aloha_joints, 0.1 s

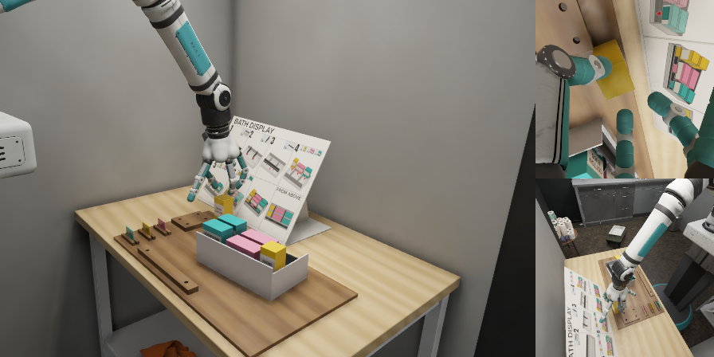R joints -4 54 88 -2 28 79, 691 43 123, 17 0 -99, 29 -96 5, 48, tips 0 -32 146, 113 -37 129, 19 26 147, -19 26 146, -113 -36 129. Torso joints 885. Base. Camera -63 -767 518, 72 62 -32, 67 -74 4
[-0.073, 0.945, 1.538, -0.029, 0.485, 1.372, 0.30, 0.000, -0.032, 0.146, 0.113, -0.037, 0.129, 0.019, 0.026, 0.147, -0.019, 0.026, 0.146, -0.113, -0.036, 0.129, 0.885, 0.000, 0.000, 0.000]

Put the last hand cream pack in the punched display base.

[-0.073, 0.964, 1.527, -0.030, 0.475, 1.373, 0.30, 0.000, -0.032, 0.146, 0.113, -0.036, 0.129, 0.019, 0.026, 0.147, -0.019, 0.026, 0.147, -0.113, -0.036, 0.129, 0.885, 0.000, 0.000, 0.000]
